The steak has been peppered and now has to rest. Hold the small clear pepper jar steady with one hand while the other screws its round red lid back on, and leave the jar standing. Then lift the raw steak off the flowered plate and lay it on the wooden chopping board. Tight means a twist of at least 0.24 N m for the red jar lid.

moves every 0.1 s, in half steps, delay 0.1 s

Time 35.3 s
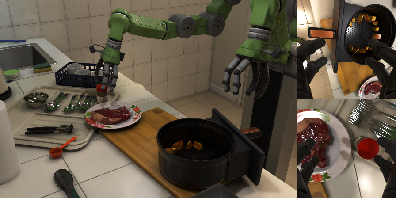C526 R455619536471595489465500594103t518440647i518559647m482559647r482440647e537572586 L569591455477594474414468461070t519543646i518457646m482457646r482543647e622583515

R535502413501512498500
R528502429501510498500
R521500450498506499500
R513500475
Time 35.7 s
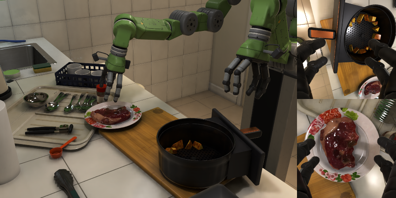C526 R462620517472596493474499596103t518440647i518560647m482559647r482440647e537565574 L569591455477594474414468461070t519543646i518457646m482457646r482543647e622583515

hold
hold
hold
R501498504500502500500
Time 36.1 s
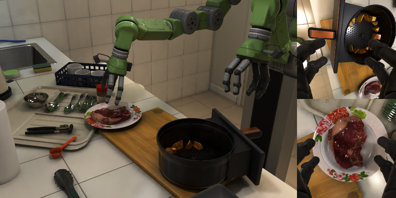C526 R463620514472596492474500597103t518440647i518560647m482559647r482440647e537564572 L569591455477594474414468461070t519543646i518457646m482457646r482543647e622583515

hold
R501506503500500500500
R499524504500498500500
R495540503
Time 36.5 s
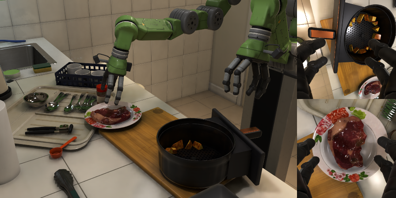C526 R463621514472596493475500597103t518440647i518560647m482559647r482440647e537564572 L569591455477594474414468461070t519543646i518457646m482457646r482543647e622583515

R493554502
R495558503499498502500
R499556504
R501546504
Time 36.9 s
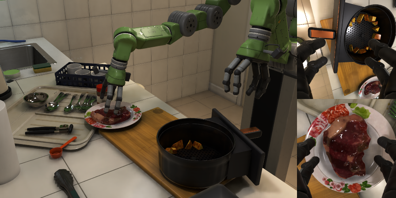C526 R461632514472596493474500597103t518440647i518560647m482559647r482440647e536567571 L569591455477594474414468461070t519543646i518457646m482457646r482543647e622583515

R501534503498500499500
R503520503
hold
R503500505
